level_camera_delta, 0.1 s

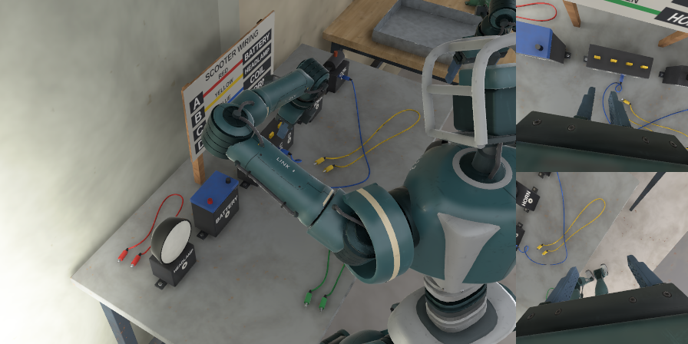R 525 813 1089, -5 98 21, 97 0 25, 88. L 67 921 1005, -25 95 18, 56 -1 83, 25. Base. Camera 1133, 0 73 68, 100 0 0

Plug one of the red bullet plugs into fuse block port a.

R500500500 L462496469500481501500 B500500500
